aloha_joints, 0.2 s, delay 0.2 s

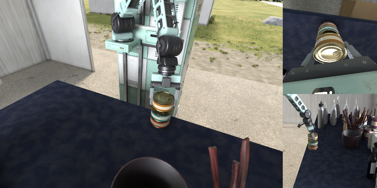R joints -57 42 -10 103 -3 22 33, 609 287 113, 26 9 -96, -34 94 0, 86. Torso joints 640. Camera 1093 390 491, -76 -32 -57, -41 91 4
[-0.993, 0.732, -0.177, 1.799, -0.053, 0.376, 0.577, 0.78, 0.640]

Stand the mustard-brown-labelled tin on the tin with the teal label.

[-1.005, 0.757, -0.187, 1.802, -0.056, 0.352, 0.587, 0.69, 0.640]
